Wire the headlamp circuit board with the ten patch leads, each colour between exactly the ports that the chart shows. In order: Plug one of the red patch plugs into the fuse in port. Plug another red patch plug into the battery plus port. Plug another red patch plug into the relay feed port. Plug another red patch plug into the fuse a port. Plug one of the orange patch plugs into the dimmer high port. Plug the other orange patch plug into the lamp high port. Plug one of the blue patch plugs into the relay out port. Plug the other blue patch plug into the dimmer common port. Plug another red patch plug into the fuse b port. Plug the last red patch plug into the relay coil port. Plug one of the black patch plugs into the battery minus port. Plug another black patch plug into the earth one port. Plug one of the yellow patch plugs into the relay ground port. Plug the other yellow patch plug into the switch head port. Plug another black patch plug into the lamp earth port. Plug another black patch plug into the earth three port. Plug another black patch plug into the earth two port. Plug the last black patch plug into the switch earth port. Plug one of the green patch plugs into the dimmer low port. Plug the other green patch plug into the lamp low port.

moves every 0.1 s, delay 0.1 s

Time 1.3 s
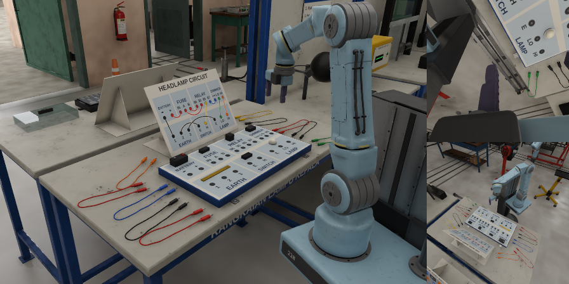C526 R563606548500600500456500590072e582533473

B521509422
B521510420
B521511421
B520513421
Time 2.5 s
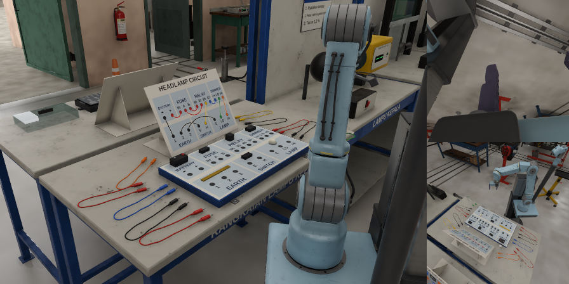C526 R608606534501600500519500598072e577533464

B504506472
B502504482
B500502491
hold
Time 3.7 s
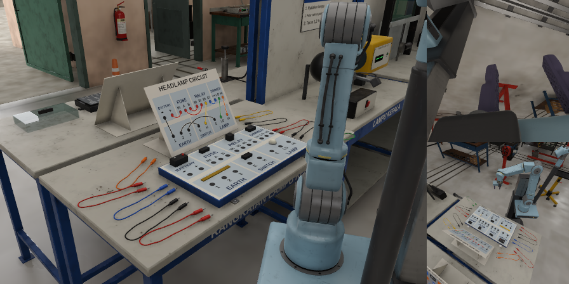C526 R605606525515599496525500597042e574531456

R450517471496495482500
R450519471496494483500
R451520472496494485500
R450522471497493486500
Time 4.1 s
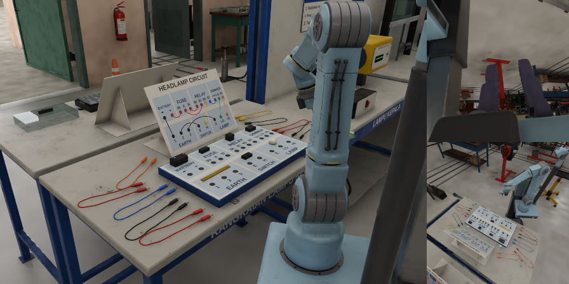C526 R584614513541591493517500599023e568530445

R450522471498493487500
R450523472498492487500
R450524473499491488500
R451525473499491490500
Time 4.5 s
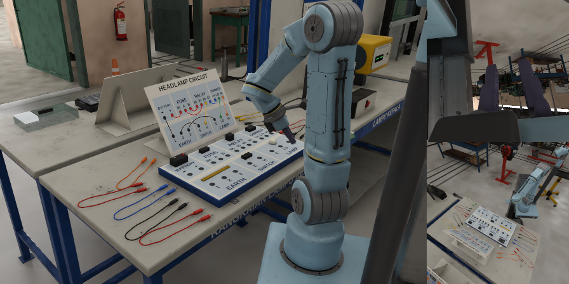C526 R562623501560580497505500600023e564530448

R450525473499490491500
R451525474500489492500e468512539
R450526474500488492500
R451527475500488493500
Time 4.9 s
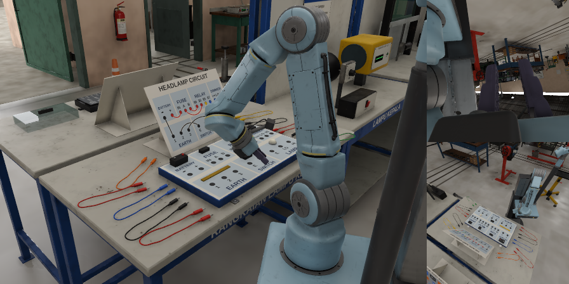C526 R540634489570571509488499599023e552534462

R450528475500487494500
R451529475501486494500
R451530475501485495500
R451531476501483496500
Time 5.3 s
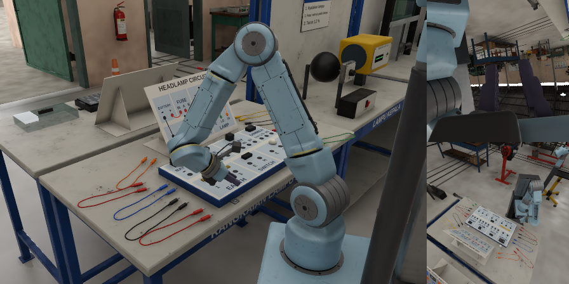C526 R518646478573563526467499594023e528545475

R453531477501482497500
R459530481501483498500e452535491
R467528485501485499500e461530490
R478523490500489499500e472523492
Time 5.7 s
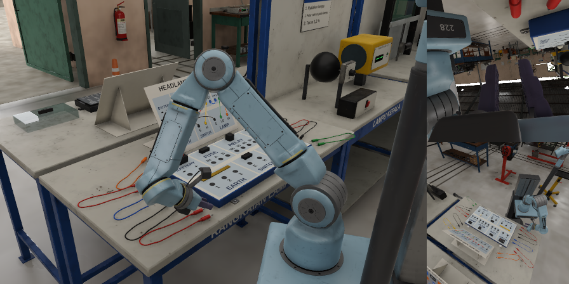C526 R499660469566559546443500582023e504561474

R487517495
R495510499
R499503500500499501500
hold
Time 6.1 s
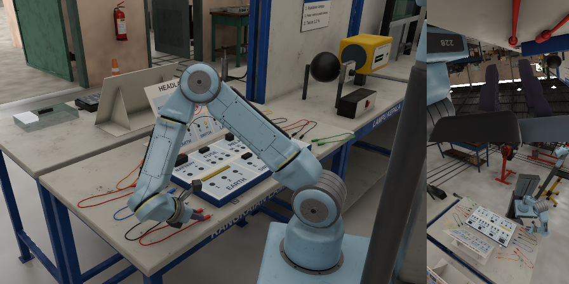C526 R494666467564558550438500578023e495569471

hold
R503502507500501500500
R507505513500502500500
R509508515
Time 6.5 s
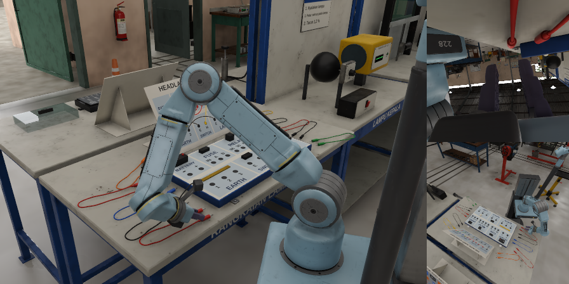C526 R495666469563559551438500578023e495568472

R509509514500501500500
R507510511500501500500
R505511507
R502510503
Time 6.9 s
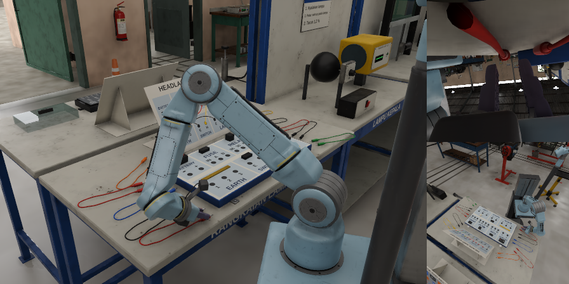C526 R498671474564559549439500579023e496570476

R501507501
hold
R500501500
R500500500500500500477
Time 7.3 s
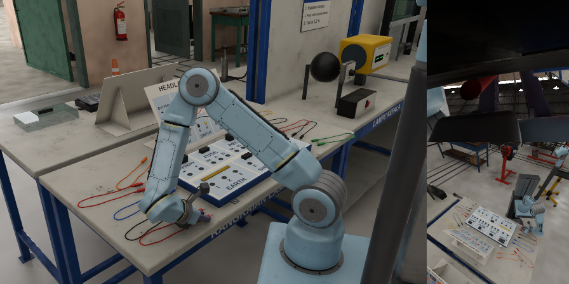C526 R498673475564559550439500579023e494572477

hold
hold
hold
hold
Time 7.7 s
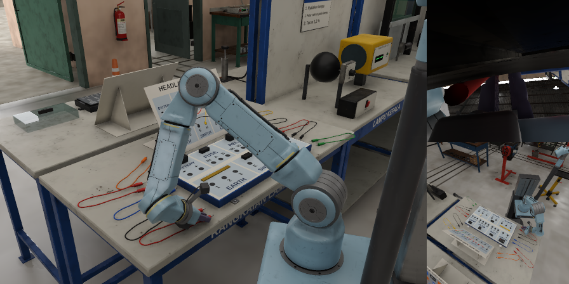C526 R498673475564559550439500579011e494572477

hold
hold
hold
R500490502
R501479504e516482501
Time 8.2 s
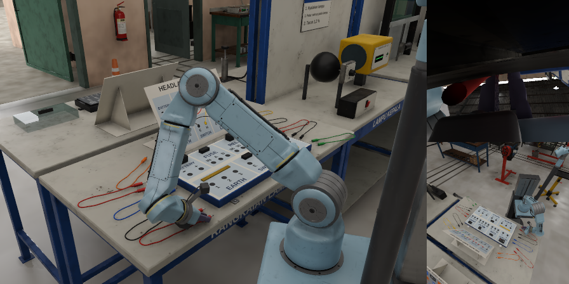C526 R498673475564559550439500579011e494572477

R502465507498503502500
R503453510496506505500
R504444511495509508500
R505443511493512511500
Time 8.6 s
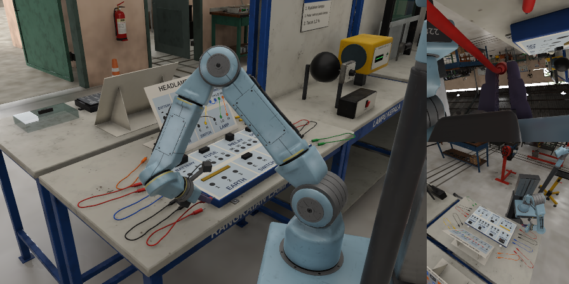C526 R500655478563564543444500583011e507559477

R505441511492514514500
R507441510493516515500
R507439508493517517500
R507440506493518518500
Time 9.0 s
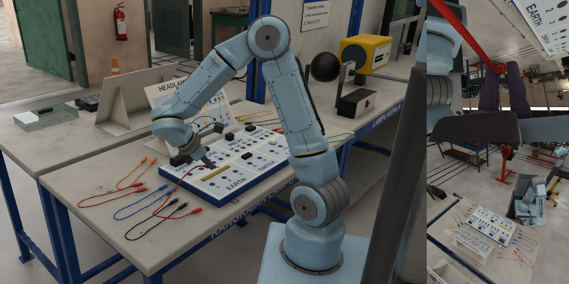C526 R503629482555581522464500593011e535540469

R507440503495519519500
R506440501496520520500
R506441501497520521500
R507443502499519522500
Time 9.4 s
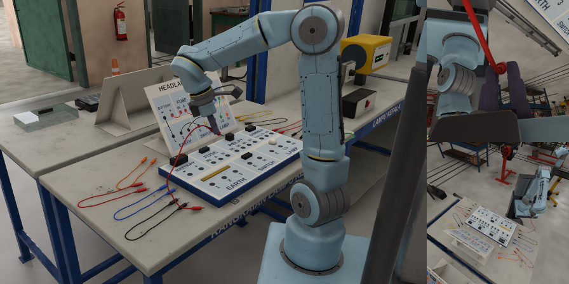C526 R506603483531595502492500600011e557531449

R507446503501520522500
R508450505502520521500
R510456510503520521500e511503465
R513462514505519520500
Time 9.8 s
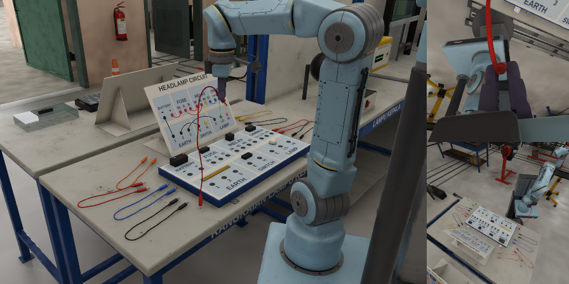C526 R509579485497600500522501598011e568530430

R515467519507519519500
R518473524508518518500
R523482529509517517500
R527489533509517516500
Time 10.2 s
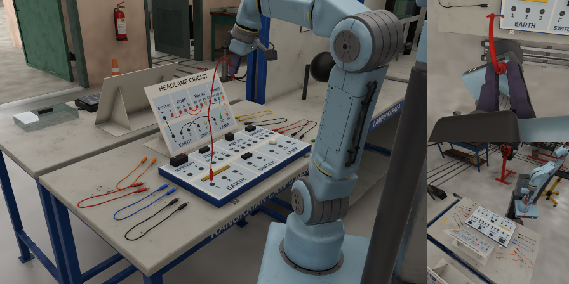C526 R517566493470594515548501588011e571532418

R531495537509516514500
R533498540509514511500
R537499542507510508500e497498508
R540500543505507505500e496495519
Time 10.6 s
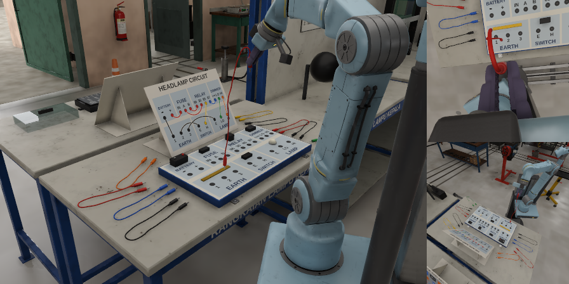C526 R531564510458584535566502575011e572533415

R542501545e498494530
R542500544
R542501544501500500500
R540501541
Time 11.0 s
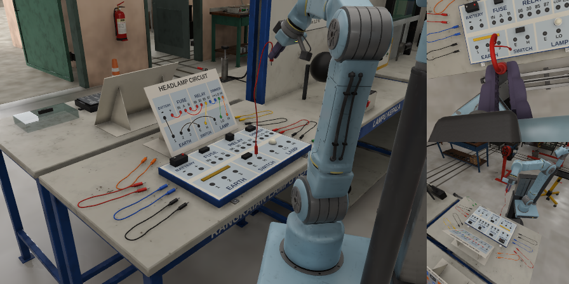C526 R549564529457581539569502573011e571531427

R537500537
R533501534
R529501530
R526500527
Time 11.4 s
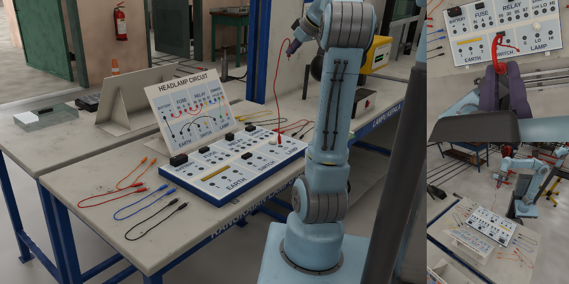C526 R564564545457581539569501573011e570530444

R522500523
R519501520
R515501515
R512500512
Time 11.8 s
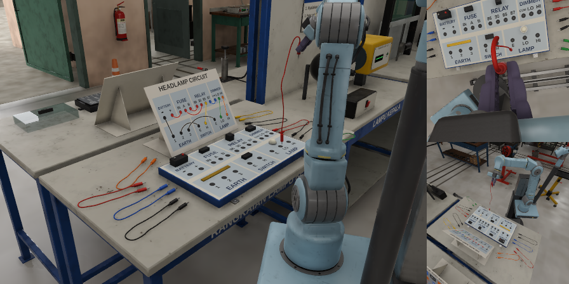C526 R574564555457581539569501573011e571531457

R509500509
R506500506
R503500503
hold
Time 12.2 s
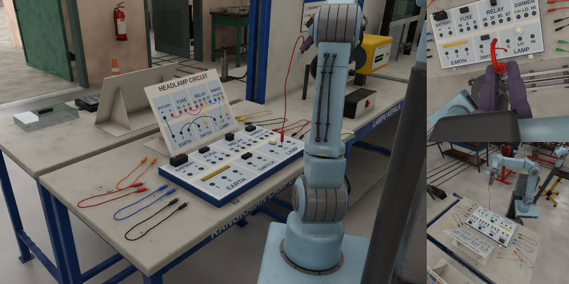C526 R577564558457581539569501573011e572532463

hold
hold
hold
hold
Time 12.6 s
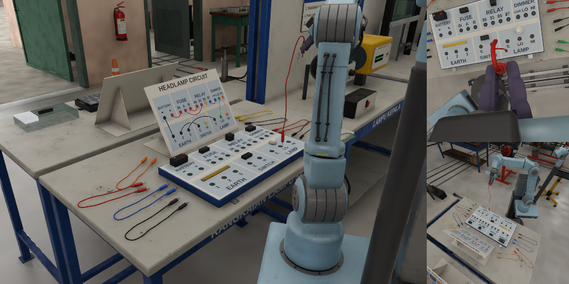C526 R577564558457581539569501573011e572533463

hold
hold
hold
hold
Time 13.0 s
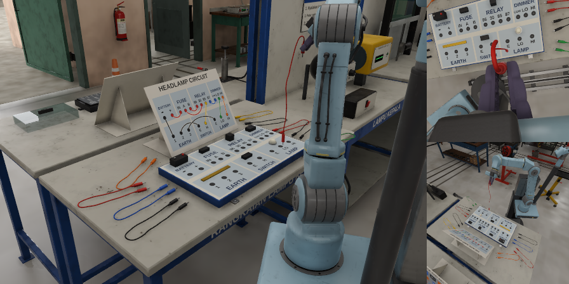C526 R577564558457581539569501573011e572533463

hold
hold
hold
R498508502
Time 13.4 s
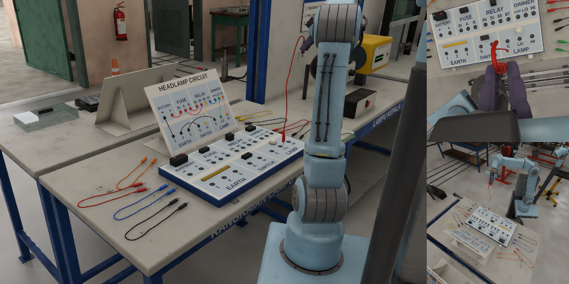C526 R577564558457581539569501573011e572533463

R496518503
R494528503
R491534500500499500500
R486540493500497500500
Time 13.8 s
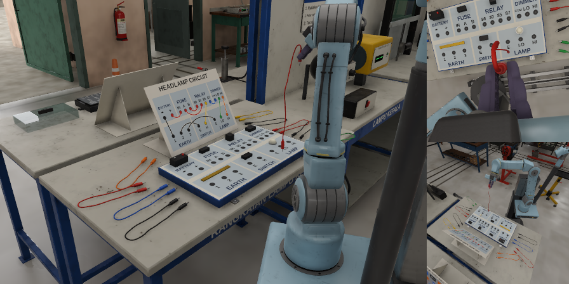C526 R575573559456581539568501573011e571533463

R481545485500495500500
R479546479500494500500
R478545476500493499500
R477545475500492499500
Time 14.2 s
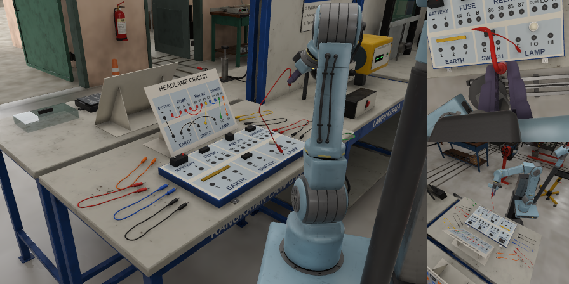C526 R567593553453581536562502578011e570532460

R474545475500491500500
R469541481500491500500
R463537487500493500500
R455528496500495500500
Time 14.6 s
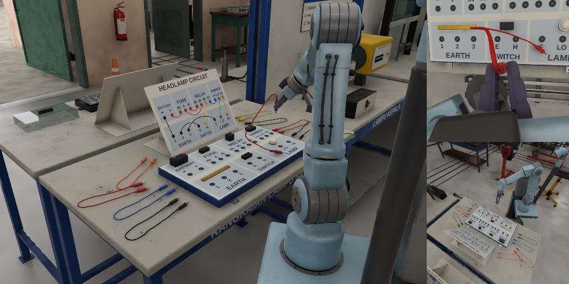C526 R554612543449581529551501586011e569532458

R449521502500496500500
R447517507500496500500
R447515509500497500500
R448515510500497500500
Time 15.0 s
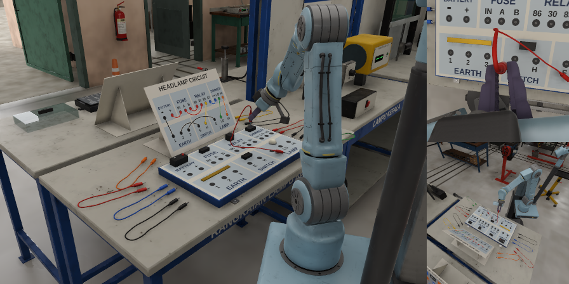C526 R532621545447581526546501589011e564533465

R447517511500497500500e484509526
R451521511500496500500
R457528510500496500500
R469540506500495501500
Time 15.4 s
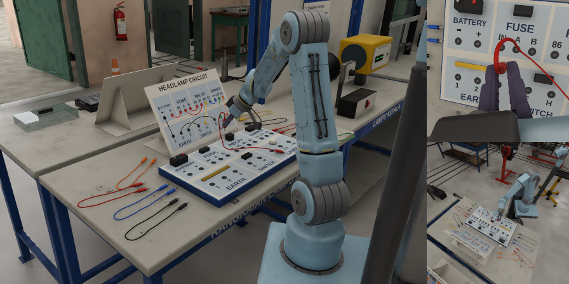C526 R510630549446581522540501592011e557537476

R486547503500495501500
R497546501500496500500
R500540500
R501530499
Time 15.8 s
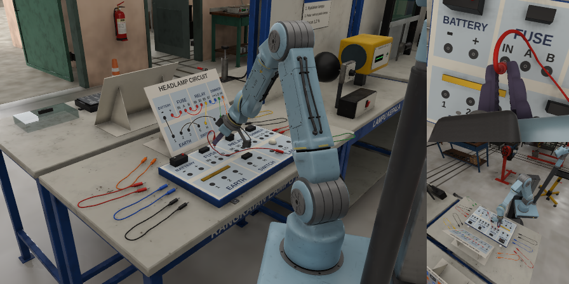C526 R503647551445581519534502594011e552545491

R501522500500500500500
R500512500
hold
hold
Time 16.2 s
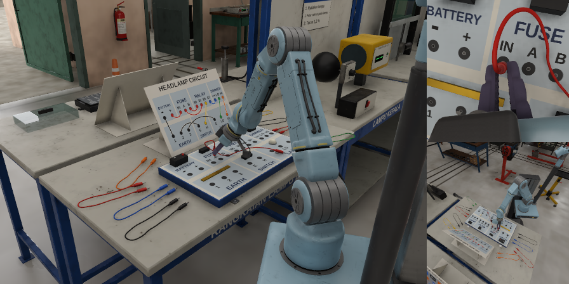C526 R503657551445581519534501594011e553550499

hold
hold
R498502499502500503500
R496504499503500504500
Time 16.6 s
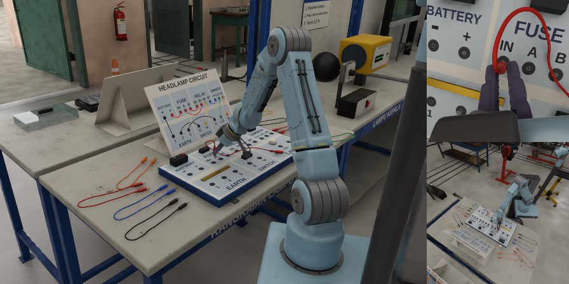C526 R503657551444581519534501594011e553550499

R498508500502500503500
R499512500
R500512500
R501508500
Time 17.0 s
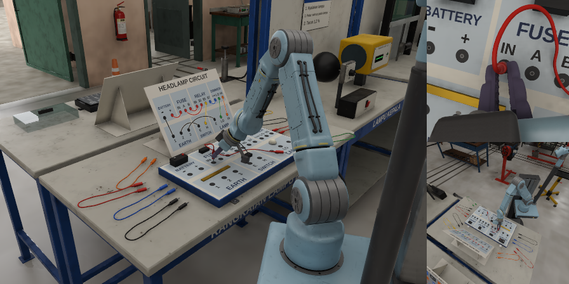C526 R502661550441578521534500594011e555552502

R501505500
hold
hold
R500506500
